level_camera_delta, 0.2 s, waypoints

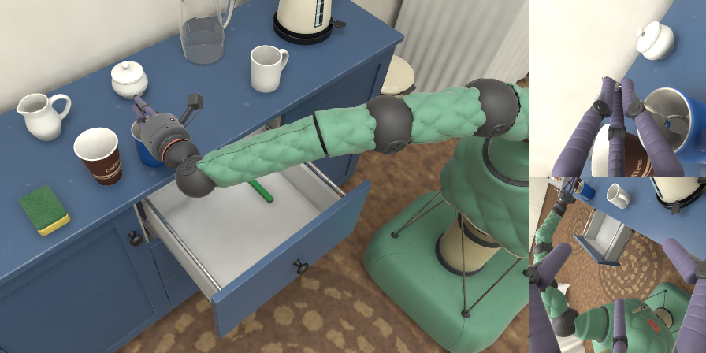R 478 497 1101, -78 53 -33, -21 28 94, 102. L -236 704 682, -57 11 82, 73 52 44, 10. Camera 1075, 3 81 58, 100 -4 0

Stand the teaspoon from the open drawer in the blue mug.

R500500500500500500500 L500526500500500500515
